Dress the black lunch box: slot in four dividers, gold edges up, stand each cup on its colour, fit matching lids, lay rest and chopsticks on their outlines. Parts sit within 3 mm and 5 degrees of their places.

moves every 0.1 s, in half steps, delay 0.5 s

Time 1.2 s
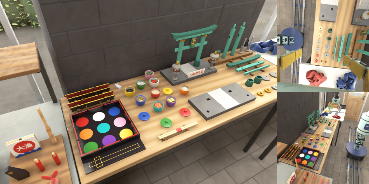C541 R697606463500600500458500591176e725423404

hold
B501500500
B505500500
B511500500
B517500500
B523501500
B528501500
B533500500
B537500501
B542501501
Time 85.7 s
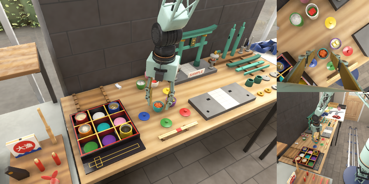C541 R524653406500600500595500467072e546465352

hold
R500500500500500500495
hold
R500500500500500500495
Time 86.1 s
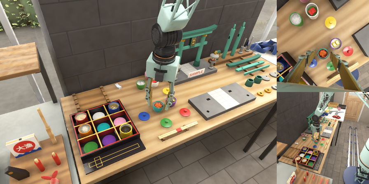C541 R524653406500600500595500467066e545465352

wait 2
R500480500
R498458498
R487434493
R470426487
R445444474
R419474463
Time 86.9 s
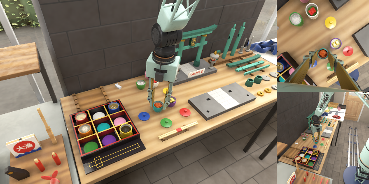C541 R524653406500600500595500467049e545465352

R405496459
R404498455
R406500456
R406500456
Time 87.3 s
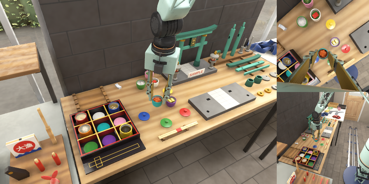C541 R521641404500600501594501467049e546457345

R406500456
R406500456
R406500456
R408502456
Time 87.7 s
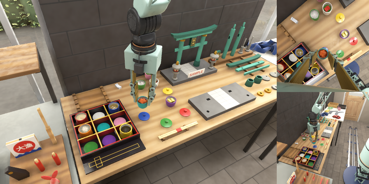C541 R502637395502600501594499467049e534455337

R419508461
R434518469
R460526480
R481526492
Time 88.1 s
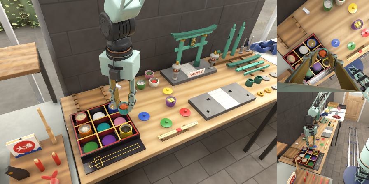C541 R482637386501600501594499467049e521457330

R496518498
R500506500
hold
hold
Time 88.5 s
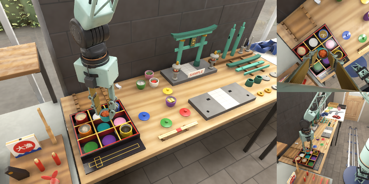C541 R464639377502600500595498467049e510460325

R500522500
R500540500
R500544502
R502528500
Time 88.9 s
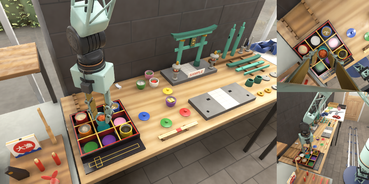C541 R461643376500600500595500467049e508462326

R500514500
R500504500500500500513
hold
hold
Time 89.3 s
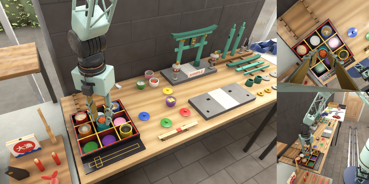C541 R461647376500600500595500467049e506465327

hold
hold
hold
hold
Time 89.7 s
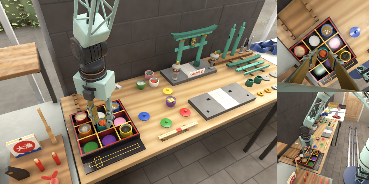C541 R462651376500600500595500467049e505468329

hold
R502478502
R511460505500500500509
R545460521
R579480537
R598494547
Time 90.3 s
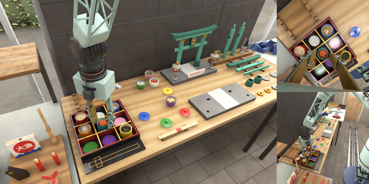C541 R462651376500600500595500467063e505468329

R602500547
R600504549
R602504549
R602502549
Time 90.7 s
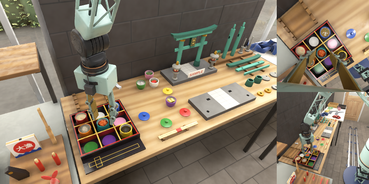C541 R466645378500600500595500467072e509463328

R602502551
R600502549
R600502549
R602504547
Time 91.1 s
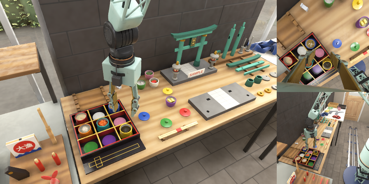C541 R487645389499600499595501467072e524461336

R600504547
R592502544
R579502539
R560502529
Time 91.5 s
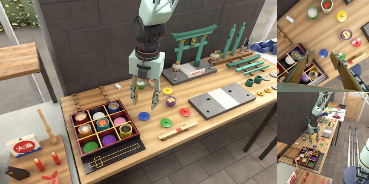C541 R509645400499600499595501467072e538460344

R539502520
R519502510
hold
hold
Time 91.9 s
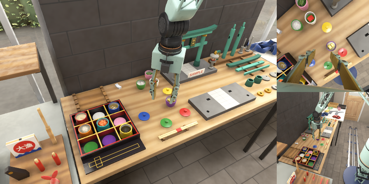C541 R531646410499600499595501467072e553461351

hold
hold
R500516500
R500532498
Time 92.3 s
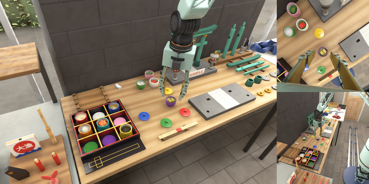C541 R540646414499600499594500467072e559462354

R500536500
R500526500
R500514500
hold
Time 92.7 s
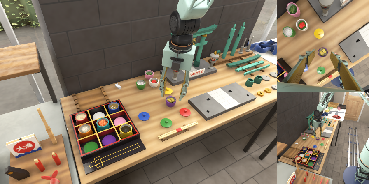C541 R540646414500600500595500467072e558463354

hold
R500500500502500502474
hold
hold
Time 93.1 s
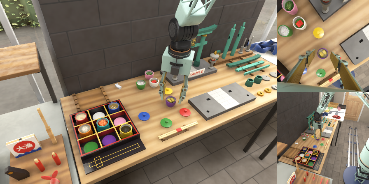C541 R540652414500600499595499467072e557466357

hold
hold
hold
hold
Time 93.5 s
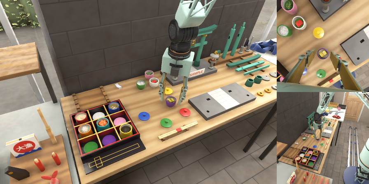C541 R540653414500600500595500467072e557467357

R500500500500500500495
hold
hold
hold
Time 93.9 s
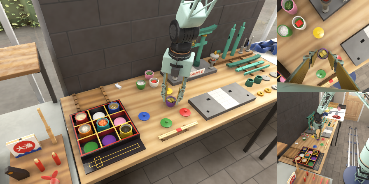C541 R540653414500600500595501467049e557466357

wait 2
R500476500
R498452498
R484430486
R465426474
R440448453
R420480439498500498500
R410500434
R409500430
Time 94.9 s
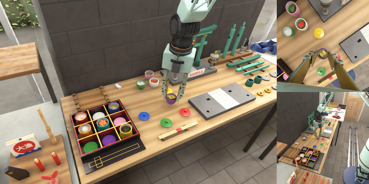C541 R540646414499600501594501467049e558463354

R412500432
R412502432
R412500432
R412498432
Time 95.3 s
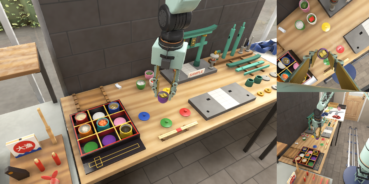C541 R526637403500600501594500467049e551454344

R412500432
R410502432
R410500434
R412502434
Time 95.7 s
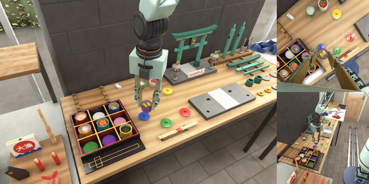C541 R506638388501600502594499467049e537452335

R420508439498500504500
R432516447
R456524467
R478528484
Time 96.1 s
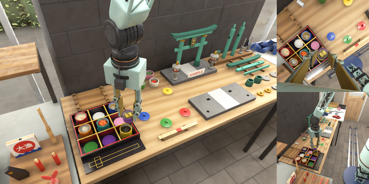C541 R487638373501600501594499467049e524451326

R494520497
hold
hold
hold
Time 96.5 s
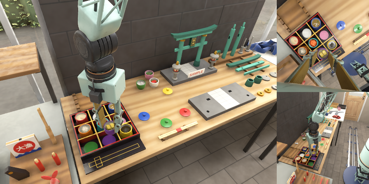C541 R471640361501600502594500467049e512452318

R502522500
R502542500
R500544500
R500528498
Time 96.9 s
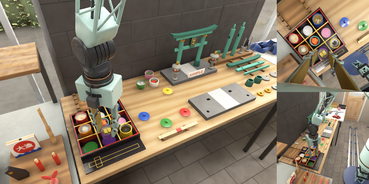C541 R469643360500600501594501467049e509455318

R500512500
R500506500500500500513
hold
hold
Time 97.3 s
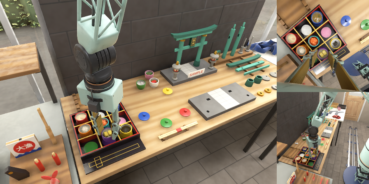C541 R470649360500600500594500467049e508458320

hold
hold
hold
R500478502
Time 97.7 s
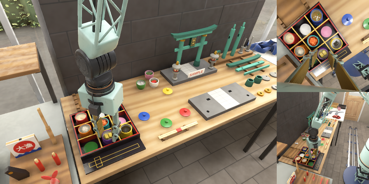C541 R470651360500600501594501467050e506461322

R505460509500500500509
R517460540500502500500
R529478575500504500500
R537494596498506500500
R540500600500508500500
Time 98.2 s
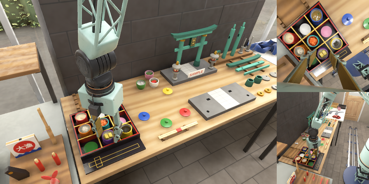C541 R469650360500600501594500467063e507460321

R540504602500510500500
R540502600502510500500
R540502600504510500500
R538504600504510498500
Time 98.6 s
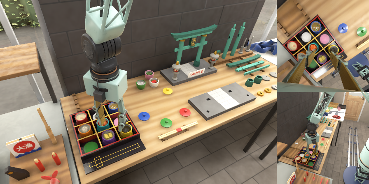C541 R474644371500600501594501465072e512457324

R538502600504510498500
R540502600504510500500
R540502600504510500500
R540504600504510500500
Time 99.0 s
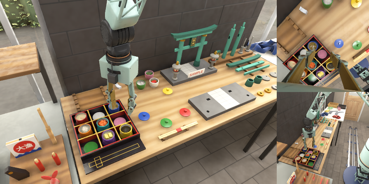C541 R483645393499600499591500459072e521463336

R538504600504510500500
R539502598504510500500
R535502591504508500500
R529504577504506500500
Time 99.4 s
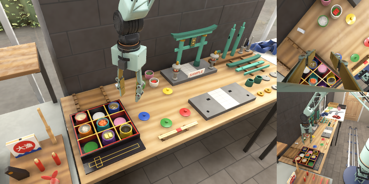C541 R491645415500600499588500452072e528470347

R521502558
R514502537
R506500519
hold
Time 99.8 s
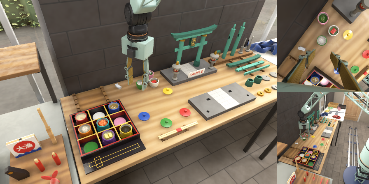C541 R500645438500600498583499445072e536482360

hold
hold
hold
R498518500
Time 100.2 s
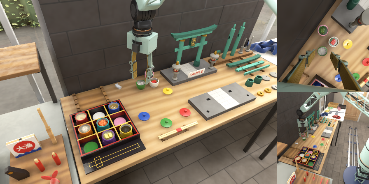C541 R504646447500600499583499444072e539486364

R498532500
R500538500
R500528500
R500514502
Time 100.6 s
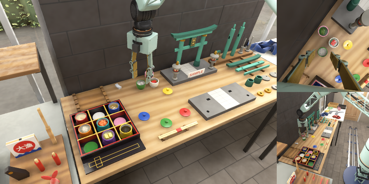C541 R504646448500600500583500444072e539486364

hold
hold
R500500500500500500474
hold
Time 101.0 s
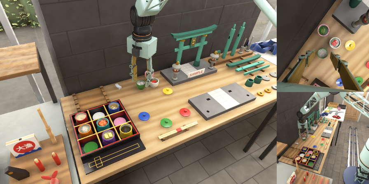C541 R504652447500600500583499444072e538490365

hold
hold
hold
hold
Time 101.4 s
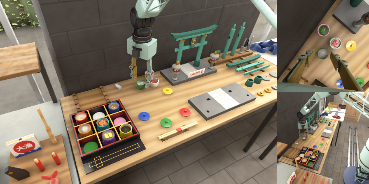C541 R504653448500600500583500444072e538491366

R500500500500500500494
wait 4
R500478500
R498456496
R492430483
R482424466500500500500
R467446437500496500500
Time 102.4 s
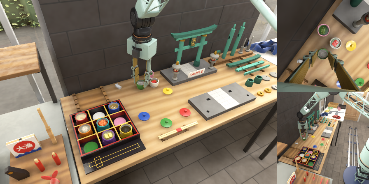C541 R504653448500600500583500444050e538491366

R454476417498494498500
R449498407498492498500
R447498403496492498500
R449498403496492500500
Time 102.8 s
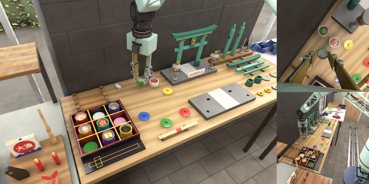C541 R503645446500600501583501444050e539484362

R449500405496492498500
R451500405496490500500
R449500405496490500500
R449500405496492500500
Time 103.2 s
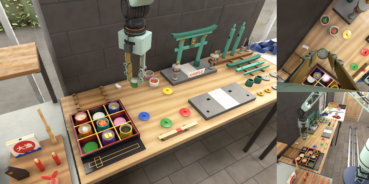C541 R494637430500600502585501447050e533472352

R449500405496492500500
R449500403496492498500
R449500405496492500500
R449500405496492500500
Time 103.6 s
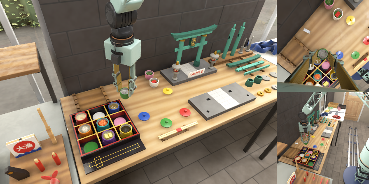C541 R483637409500600502588501453050e525465341

R449498405496490500500
R449500405496492500500
R449502407496492500500
R454508417
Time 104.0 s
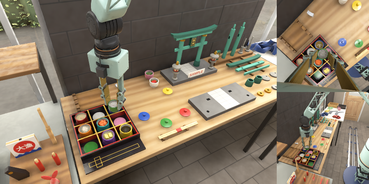C541 R472638388501600502591500458050e516460330

R462516430498496500500
R477524456
R488526479
R495518494
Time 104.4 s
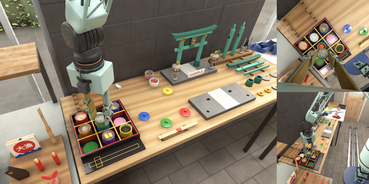C541 R461637367501600501593500464050e508456318

hold
hold
hold
R500520500
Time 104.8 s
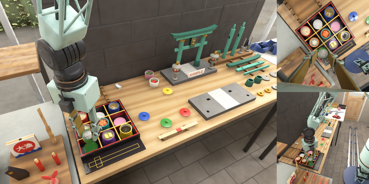C541 R453641352502600502595499467050e500457310

R502540500
R500544500
R500528500500500502500
R500514500
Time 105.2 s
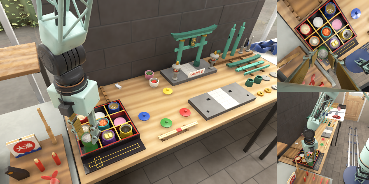C541 R452643352501600500595499467050e499458311

R500504500500500500513
hold
hold
hold
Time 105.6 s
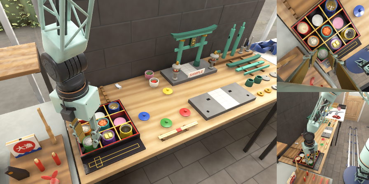C541 R452650352501600500594499467050e496463314

hold
hold
R502478502
R507460511500500500509
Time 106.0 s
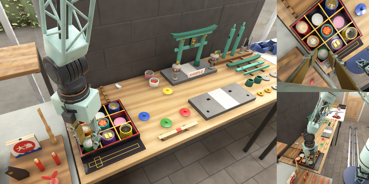C541 R452652351501600500594499467062e496464314

R527460539
R548480571
R561494590
R565498591
R565504591
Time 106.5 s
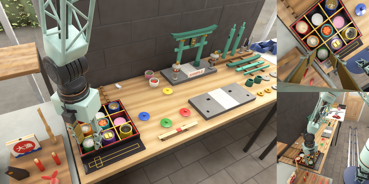C541 R452650352501600500595499467063e496463314

R565504591
R565502591502500500500
R563502591
R563502591
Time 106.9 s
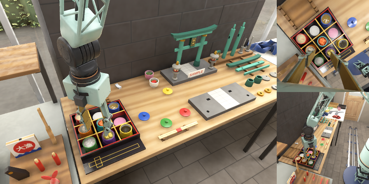C541 R461644365500600500595499467072e505460320

R563502591
R565502591
R565504591
R563504591
